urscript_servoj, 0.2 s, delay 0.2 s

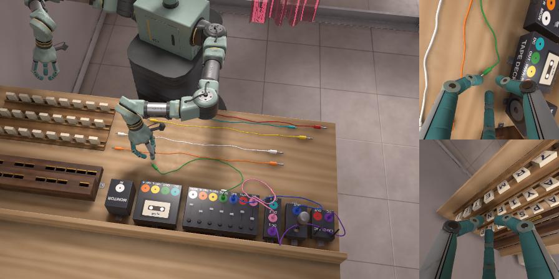R joints 121 57 -101 111 128 -111 46, 501 -327 188, 32 -9 -94, 72 67 18, 22, tips 0 -19 147, 17 9 146, -16 9 147. L joints 98 27 -93 90 127 -132 -4, 569 202 83, 15 35 -92, 36 85 39, 27, tips 0 21 147, 19 -10 147, -18 -11 146. Torso joints 228. Base. Camera 1126 744 1511, -44 -22 -87, -47 88 1
servoj([2.1113, 0.9987, -1.7661, 1.9310, 2.2398, -1.9310, 0.8036]) # right
rq_move(216) # right
set_thumb([0.000, -0.019, 0.147]) # right
set_index([0.017, 0.009, 0.146]) # right
set_middle([-0.016, 0.009, 0.147]) # right
servoj([1.7095, 0.4661, -1.6292, 1.5755, 2.2191, -2.2976, -0.0646]) # left
rq_move(207) # left
set_thumb([0.000, 0.021, 0.147]) # left
set_index([0.019, -0.010, 0.147]) # left
set_middle([-0.018, -0.011, 0.146]) # left
set_torso([0.228])
set_base([0.000, 0.000, 0.0000])

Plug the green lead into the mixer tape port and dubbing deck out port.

set_index([0.016, 0.009, 0.147]) # right
set_middle([-0.016, 0.010, 0.146]) # right
servoj([1.6635, 0.4818, -1.6157, 1.5578, 2.1726, -2.2787, -0.0866]) # left
rq_move(206) # left
set_middle([-0.019, -0.011, 0.147]) # left
set_base([0.000, 0.000, -0.0004])
